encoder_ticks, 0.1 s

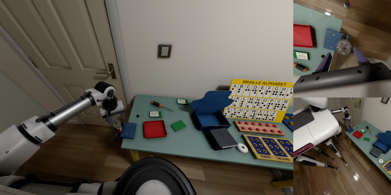R joints -103 100 88 127 -100 -86 -57, 536 243 160, 0 0 -100, -55 83 0, 69. Torso joints 640. Base. Camera 250 14 655, 70 12 -70, 17 -99 0
871,3188,3049,3489,914,1075,1405,69,640,0,0,2048

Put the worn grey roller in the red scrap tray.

855,3163,3079,3500,952,1086,1457,69,640,0,0,2048
